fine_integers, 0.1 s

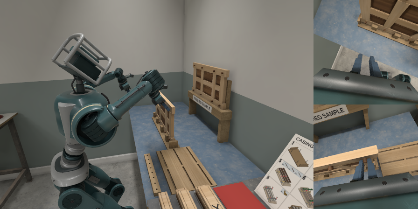R 530 17 280, 60 -15 -79, -25 -97 0, 12. L 407 402 298, 40 10 -91, -7 -99 -14, 22. Base. Camera -16 -929 692, 42 85 -33, 89 -45 -3
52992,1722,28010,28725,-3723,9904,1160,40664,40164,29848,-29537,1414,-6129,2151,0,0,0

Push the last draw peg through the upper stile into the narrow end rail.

52801,1782,28007,28729,-3728,9901,2560,40678,40162,29835,-29536,1414,-6125,2151,2,16,0
